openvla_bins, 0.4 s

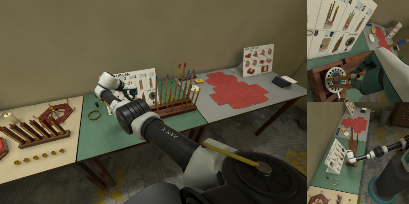R -135 -22 808, 23 77 59, 57 -60 57, 3, tips 14 34 124, 16 57 125, 7 45 63, -10 43 56, -22 42 51. Base. Head -32 44. Camera 762, 0 -72 -70

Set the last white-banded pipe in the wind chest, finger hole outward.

128 128 128 128 128 128 20 128 127 128 128 131 128 128 129 131 128 127 130 128 128 128 128 128 128 128 128
